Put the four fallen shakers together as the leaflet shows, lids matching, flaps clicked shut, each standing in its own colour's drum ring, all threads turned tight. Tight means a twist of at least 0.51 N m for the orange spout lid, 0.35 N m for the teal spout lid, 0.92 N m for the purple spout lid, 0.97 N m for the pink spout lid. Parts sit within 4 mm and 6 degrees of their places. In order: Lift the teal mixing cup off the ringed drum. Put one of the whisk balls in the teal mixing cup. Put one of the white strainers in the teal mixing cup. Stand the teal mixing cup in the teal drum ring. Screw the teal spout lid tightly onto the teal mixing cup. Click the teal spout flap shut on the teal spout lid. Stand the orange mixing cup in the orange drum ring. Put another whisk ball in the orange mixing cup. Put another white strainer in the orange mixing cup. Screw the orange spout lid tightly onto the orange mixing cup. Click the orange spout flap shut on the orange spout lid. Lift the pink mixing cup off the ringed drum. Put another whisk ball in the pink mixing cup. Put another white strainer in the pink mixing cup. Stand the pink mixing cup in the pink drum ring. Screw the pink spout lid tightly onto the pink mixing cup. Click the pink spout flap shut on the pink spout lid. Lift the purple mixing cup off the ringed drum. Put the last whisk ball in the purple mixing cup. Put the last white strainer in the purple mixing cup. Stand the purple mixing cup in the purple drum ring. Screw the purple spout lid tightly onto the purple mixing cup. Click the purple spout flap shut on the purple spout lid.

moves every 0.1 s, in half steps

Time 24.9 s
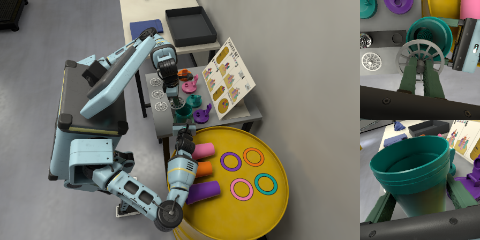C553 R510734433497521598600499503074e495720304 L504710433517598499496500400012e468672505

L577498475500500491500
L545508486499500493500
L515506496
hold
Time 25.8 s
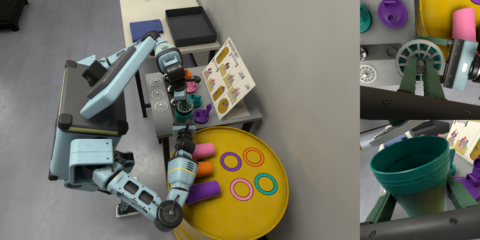C553 R510734433497521598600499503074e495720303 L512713431521598500496500400012e471673500

L488538501
L491526500
L496520500501500503500
L499520502500500509500
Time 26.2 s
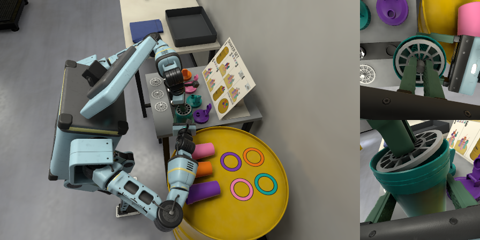C553 R510734433497521598600499503074e495720303 L510719431520598501496502400012e471676501

L500520500500500518500e506508492
L503518499500500522500
L503514499500500522500
L500512500502500519518
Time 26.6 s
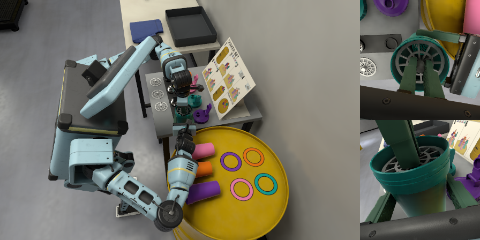C553 R510734433497521598600499503074e495720304 L510723431504600501496501400013e473679498

L500506500501500512500
hold
hold
L500496500
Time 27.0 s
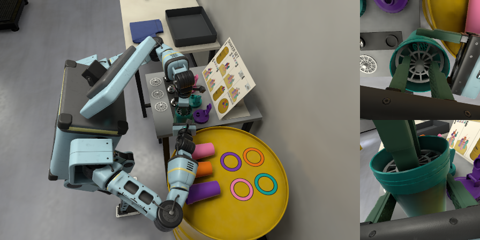C553 R510734433497521598600499503074e495720304 L510724431500600502496502400030e474679497

L500472500
L502448505500496500540
L508436529500476500540
L516442557500450500540
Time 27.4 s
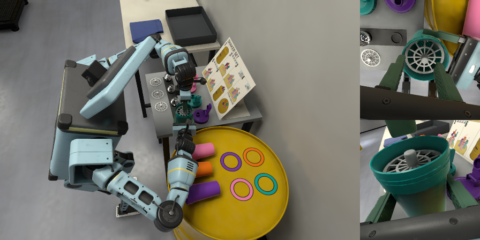C553 R510734432497521598600499503074e495720304 L511713435500600502508502400055e473675497

L523482580500426500540
L526526593498410499540e473504560
L527554594498404499534
L527560589497402501500
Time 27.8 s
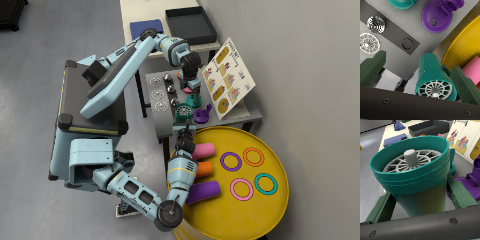C553 R510734433497521598600499503074e495720303 L517719454500600501568501427110e467675508

L525566586499402502500
L526568584500402500500
L525572581499402497500
L523574580499402497500e480528537
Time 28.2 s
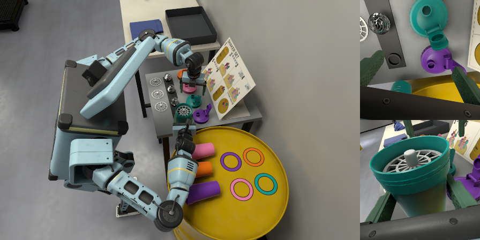C553 R510734433497521598600499503074e495720303 L522734472500600500600500493110e463683518

L523580576500406500500
L520584568500418500500
L513584546500448500500
L506572523501478498500
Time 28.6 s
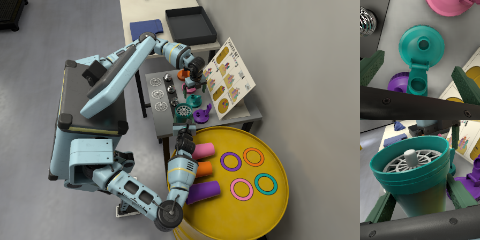C553 R510734433497521598600499503074e495720303 L526752484499600500591501542110e460690524

L503542508501494498500
hold
hold
hold
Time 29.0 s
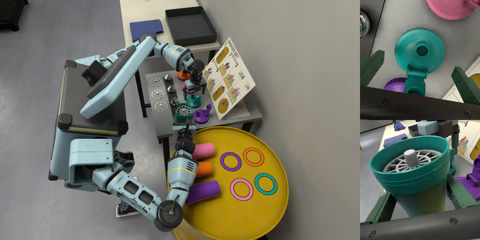C553 R510734433497521598600499503074e495720304 L526755485500600500590500543110e460693524

L502516501
L503532499
L501540498
L501538498
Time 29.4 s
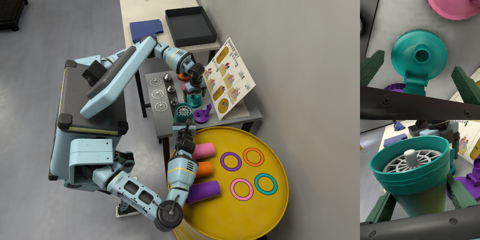C553 R510734433497521598600499503074e495720304 L526762485500600500590500543110e461696524

L501538498
L500536500500500500460
L500522500500500500460
L500506500500500500460
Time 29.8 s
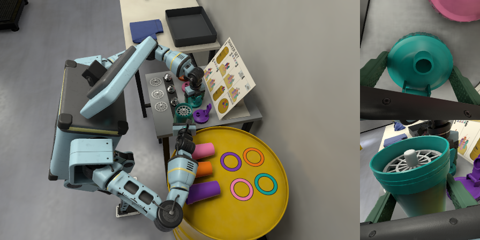C553 R510734433497521598600499503074e495720304 L526768485500600500590500543095e461699523

L498502499500500500490
L498496499500500500490
L500468500500498500490e496480503
L501432498500492500500e497462501
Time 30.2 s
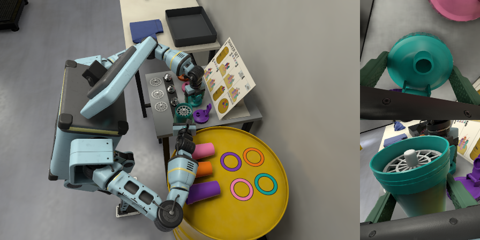C553 R510734433497521598600499503074e495720303 L526765485500600500590500543095e461698523

L498398495499468502500e496448498
L495380491496440503500e495444497
L495374484496418505500e497440492
L491378478495404506500e499438484
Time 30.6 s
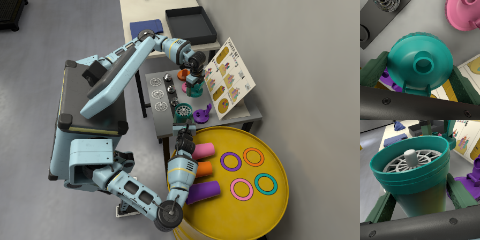C553 R510734433497521598600499503074e495720303 L525741483499600498566502575095e460686523

L492378467493398505500e495436482
L488386456494398504500e495436478
L484394443494400504500e494430472
L481408430493400501500e492434471
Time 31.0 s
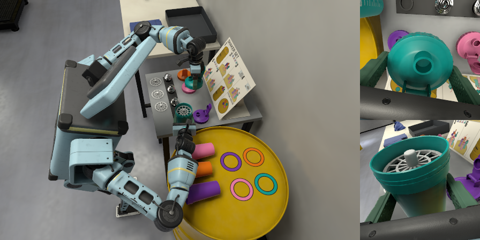C553 R510734433497521598600499503074e495720304 L522713472500600492486508599095e459671518

L478430418494404499500e493444470
L476450408494408499500e498450463
L473470404494412499500e499454462
L474484403493412496500e499454457
